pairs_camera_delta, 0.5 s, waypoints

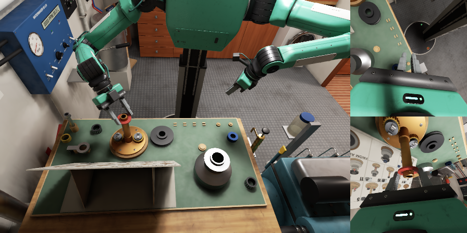R -202 3 753, 46 81 36, 60 -58 55, 53. L 238 -112 828, -41 40 82, 53 -63 57, 14. Base. Camera 1685, 6 -65 -76

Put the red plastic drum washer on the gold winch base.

R: position x=-4 y=+42 z=+50 rotation rx=+0.0 ry=+0.1 rz=+0.3 grip=-6 | L: position x=+0 y=+0 z=+0 rotation rx=+0.0 ry=+0.0 rz=+0.0 | base forward=+0 left=+0 turn_left=+0.0
